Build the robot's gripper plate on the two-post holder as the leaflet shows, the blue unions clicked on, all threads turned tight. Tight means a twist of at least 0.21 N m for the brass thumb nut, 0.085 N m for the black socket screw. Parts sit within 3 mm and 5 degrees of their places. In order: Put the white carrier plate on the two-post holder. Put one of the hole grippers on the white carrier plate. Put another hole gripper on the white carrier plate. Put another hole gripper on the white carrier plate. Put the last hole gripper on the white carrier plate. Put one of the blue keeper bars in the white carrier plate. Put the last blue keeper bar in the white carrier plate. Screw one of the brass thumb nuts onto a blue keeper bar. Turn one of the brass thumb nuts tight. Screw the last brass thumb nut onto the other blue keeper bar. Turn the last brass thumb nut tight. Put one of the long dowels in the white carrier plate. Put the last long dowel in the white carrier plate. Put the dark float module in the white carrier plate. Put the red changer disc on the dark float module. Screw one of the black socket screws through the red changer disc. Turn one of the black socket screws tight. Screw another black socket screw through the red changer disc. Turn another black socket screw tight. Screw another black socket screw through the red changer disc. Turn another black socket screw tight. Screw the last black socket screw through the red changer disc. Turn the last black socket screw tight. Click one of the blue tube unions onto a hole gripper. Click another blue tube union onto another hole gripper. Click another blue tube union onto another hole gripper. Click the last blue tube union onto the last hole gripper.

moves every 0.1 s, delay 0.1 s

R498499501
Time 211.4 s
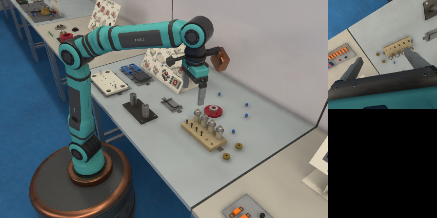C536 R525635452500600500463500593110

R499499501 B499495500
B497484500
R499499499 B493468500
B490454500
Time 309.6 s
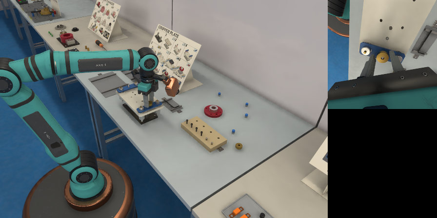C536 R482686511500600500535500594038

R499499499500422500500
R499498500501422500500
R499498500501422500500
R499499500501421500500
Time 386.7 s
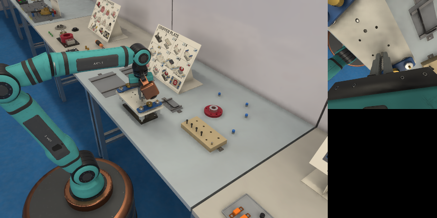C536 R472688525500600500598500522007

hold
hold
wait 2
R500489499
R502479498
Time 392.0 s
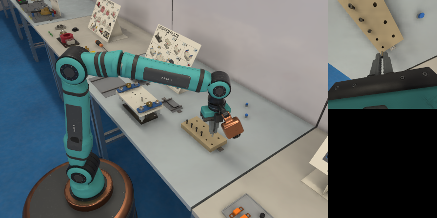C536 R550685465501600500598499522007

R453462539
R447472544
R444481547
R442488548
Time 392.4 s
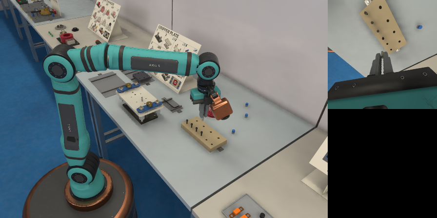C536 R537674476501600500598499522007

R441493549
R441496549
R441499549
R441501548501500501500
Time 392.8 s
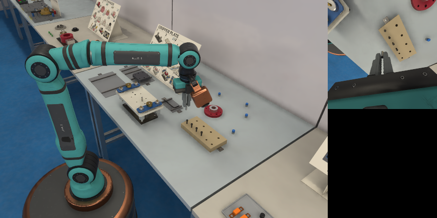C536 R519672491501600499598499522007

R441502548
R441502548
R441502549
R440503549
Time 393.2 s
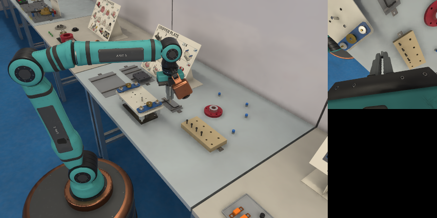C536 R502672506500600500598500522007

R441504549
R441504548
R441505548
R442506548
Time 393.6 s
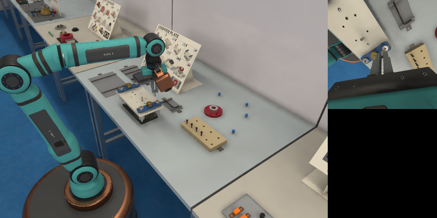C536 R485674521501600499598500522007

R444509546
R448511543
R458513534
R470513524
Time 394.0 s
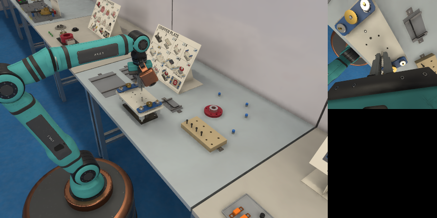C536 R468676535501600499598499522007

R482509514
hold
hold
R498500501
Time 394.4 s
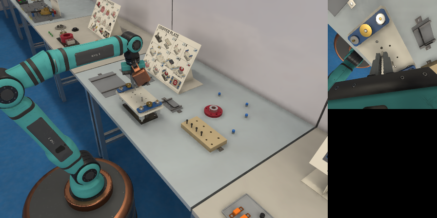C536 R462679540500600500598500522007

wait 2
R499500500
R499501500
R499502500
R499504500
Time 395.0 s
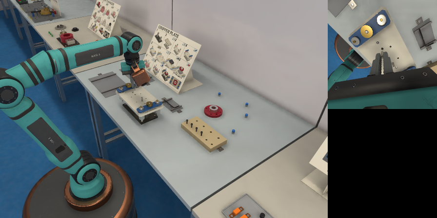C536 R462680540500600500598500522007

R499506500
R499507500
R499507500
R499507499
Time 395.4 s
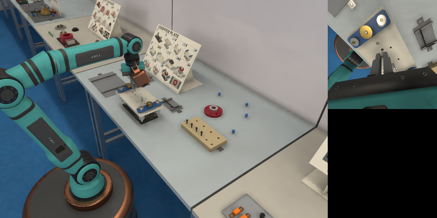C536 R462682540500600500598500522007

R499507499
R499507499
R500507500
R500507500
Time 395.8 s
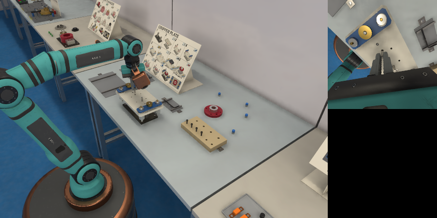C536 R462684540500600500598500522007

R500508500
R499508499
R498507499
R499507499
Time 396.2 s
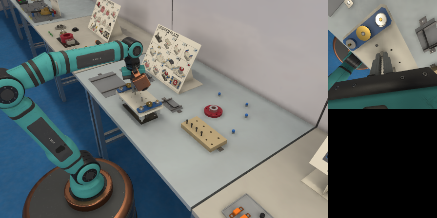C536 R462686540500600500598500522007

R499503500500500500515
R499501500
hold
hold
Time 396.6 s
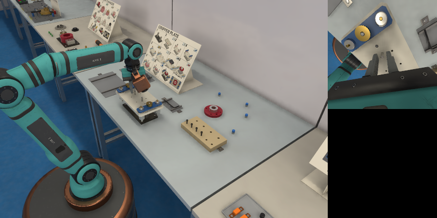C536 R462688540500600500598500522022

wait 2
R499489500
R499479503500499500500
R499470514500497500500
R500470528500495500500
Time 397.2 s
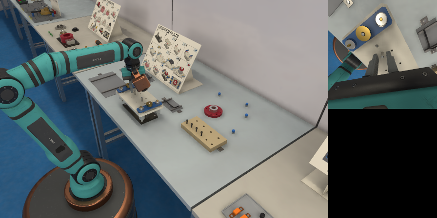C536 R462685540500600500597500522022

R500478547500493500500
R500489561500491500540
R500501571500490500540
R501510576500490500540
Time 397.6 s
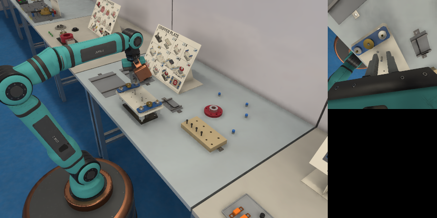C536 R463678554500600500596500529041

R500516577501490500540
R500520577501490500526
R500522576501490500500
R500524575501490500500
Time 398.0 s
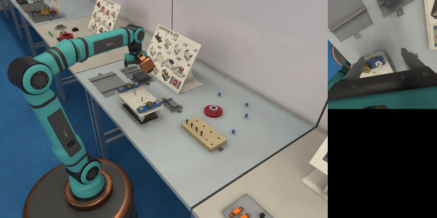C536 R463683577500600499592500539096

R500526574501490500500
R500527573501490500500
R500528570501490500500
R500529565501491500500
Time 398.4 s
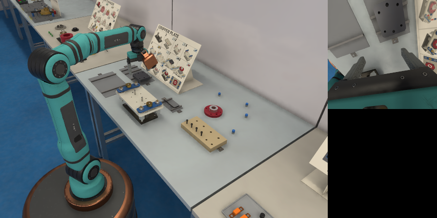C536 R464691600500600499587500549096

R500527551501493500500
R500524536501495500500
R500516519
R500508509501498500500
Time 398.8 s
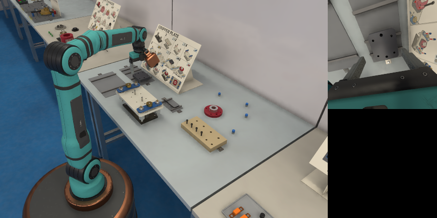C536 R464699615500600499583500555096

hold
R500500500
hold
hold
